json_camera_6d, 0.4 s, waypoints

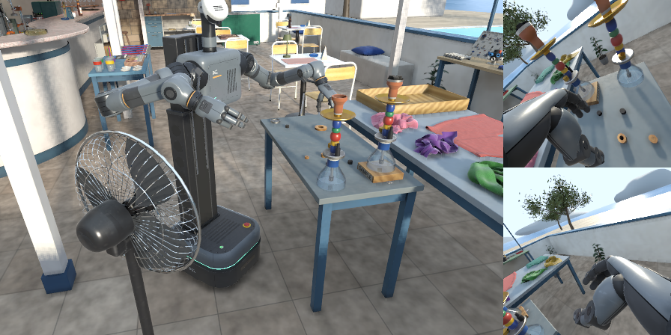R -44 -159 1160, 71 32 63, 51 39 -77, 46, tips 17 15 123, 26 78 125, 6 78 124, -13 40 67. L 373 -280 1771, -2 89 45, -67 -35 66, 71, tips 17 -3 123, 28 -90 125, 6 -91 124, -13 -40 66. Base. Camera 1492, -1 -89 -45
{"right": {"position": [-0.044, -0.159, 1.160], "rotation": [0.489, -0.865, -0.115, 0.511, 0.391, -0.766], "gripper": 0.046, "thumb": [0.017, 0.015, 0.123], "index": [0.026, 0.078, 0.125], "middle": [0.006, 0.078, 0.124], "ring": [-0.013, 0.040, 0.067]}, "left": {"position": [0.373, -0.280, 1.771], "rotation": [-0.746, 0.290, -0.600, -0.666, -0.347, 0.660], "gripper": 0.071, "thumb": [0.017, -0.003, 0.123], "index": [0.028, -0.090, 0.125], "middle": [0.006, -0.091, 0.124], "ring": [-0.013, -0.040, 0.066]}, "base": [0.000, 0.000, 0.000]}

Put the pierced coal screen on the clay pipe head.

{"right": {"position": [-0.044, -0.159, 1.160], "rotation": [0.490, -0.864, -0.115, 0.510, 0.391, -0.766], "gripper": 0.047, "thumb": [0.017, 0.015, 0.123], "index": [0.026, 0.078, 0.124], "middle": [0.006, 0.078, 0.124], "ring": [-0.013, 0.041, 0.067]}, "left": {"position": [0.318, -0.271, 1.907], "rotation": [-0.814, 0.259, -0.519, -0.580, -0.357, 0.732], "gripper": 0.071, "thumb": [0.016, -0.002, 0.124], "index": [0.028, -0.090, 0.125], "middle": [0.006, -0.091, 0.124], "ring": [-0.013, -0.040, 0.066]}, "base": [0.000, 0.000, 0.002]}
